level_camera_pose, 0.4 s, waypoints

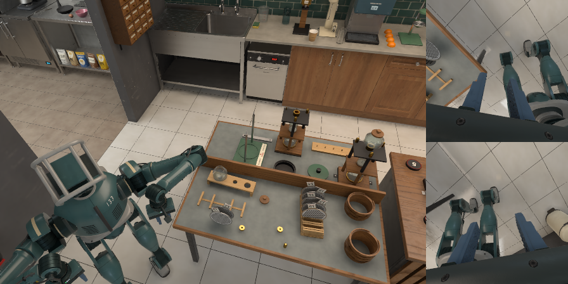R -572 1103 319, 1 100 0, -67 0 -75, 55. L -267 1103 581, 0 100 -1, -94 -1 -34, 33. Base. Camera 1480, -4 73 69, 100 5 0
R357776330501600500433500425055 L433776395500600499406499466033 B500500500

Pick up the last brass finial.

L433776395500600499406499467033 B612471644
